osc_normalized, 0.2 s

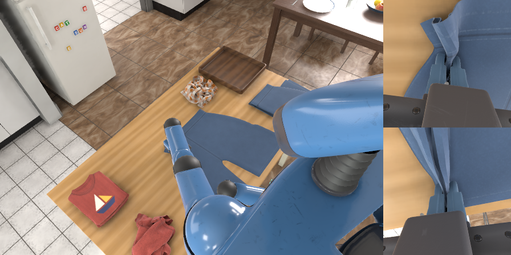R 271 14 14, 1 0 -100, 26 -97 0, 7. L 646 34 15, 1 0 -100, 11 -99 0, 9. Base. Camera -35 335 1213, 52 -30 -80, -54 -84 -2

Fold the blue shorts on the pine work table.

[0.007, -0.012, 0.000, -0.006, 0.001, 0.000, 0.89, 0.001, -0.013, 0.004, -0.006, 0.002, 0.001, 0.88, 0.000, 0.000, 0.000]
